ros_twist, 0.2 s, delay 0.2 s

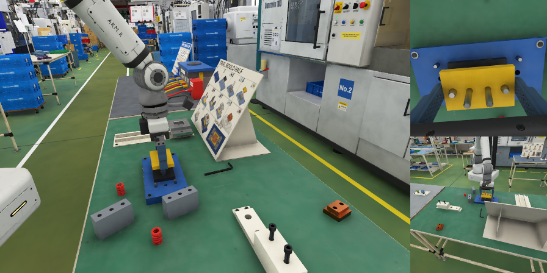R 447 309 73, 0 0 -100, 29 -96 0, 94. Base. Camera 598 -315 405, -4 91 -40, 100 2 -4

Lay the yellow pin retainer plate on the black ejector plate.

twist: {linear: {x: 0.000, y: 0.000, z: -0.025}, angular: {x: 0.00, y: 0.00, z: 0.00}}
gripper: {position: 0.084}
cmd_vel: {linear: {x: 0.000, y: 0.000}, angular: {z: 0.00}}
